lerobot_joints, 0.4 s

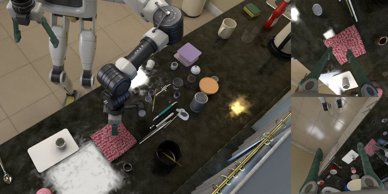R joints 164 -3 -106 97 -63 46 -165, 430 43 333, 0 0 -100, 0 100 0, 124. L joints -56 141 72 83 -78 8 49, 616 362 74, 0 0 -100, 100 9 0, 50. Torso joints 485. Camera 1053 414 1065, -52 6 -85, -8 99 12
{"right_j1.pos": 164.3, "right_j2.pos": -3.4, "right_j3.pos": -106.4, "right_j4.pos": 96.9, "right_j5.pos": -62.6, "right_j6.pos": 46.3, "right_j7.pos": -165.2, "right_grip.pos": 100, "left_j1.pos": -56.5, "left_j2.pos": 140.8, "left_j3.pos": 71.9, "left_j4.pos": 83.1, "left_j5.pos": -78.1, "left_j6.pos": 7.9, "left_j7.pos": 49.0, "left_grip.pos": 41, "t1.pos": 484.8}

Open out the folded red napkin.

{"right_j1.pos": 164.4, "right_j2.pos": -3.4, "right_j3.pos": -106.3, "right_j4.pos": 96.8, "right_j5.pos": -62.7, "right_j6.pos": 46.3, "right_j7.pos": -165.2, "right_grip.pos": 100, "left_j1.pos": -56.8, "left_j2.pos": 139.5, "left_j3.pos": 72.1, "left_j4.pos": 85.6, "left_j5.pos": -78.0, "left_j6.pos": 7.3, "left_j7.pos": 90.9, "left_grip.pos": 37, "t1.pos": 484.3}
